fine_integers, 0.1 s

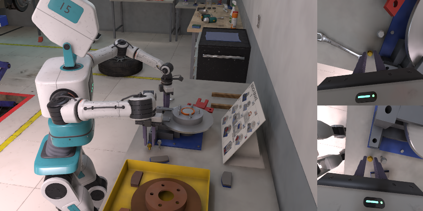R 405 -48 40, 0 -1 -100, 97 -26 0, 28. L 547 306 40, -1 0 -100, 11 -99 0, 28. Base. Camera 281 -1277 909, 12 88 -47, 99 -14 0
40536,-4791,4048,24877,19088,-23,2788,54709,30550,4020,-31345,-1780,94,2824,0,0,0

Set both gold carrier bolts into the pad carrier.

40603,-4872,3595,24847,19118,-7,2788,54674,30533,3645,-31349,-1766,56,2824,12,-1,-4
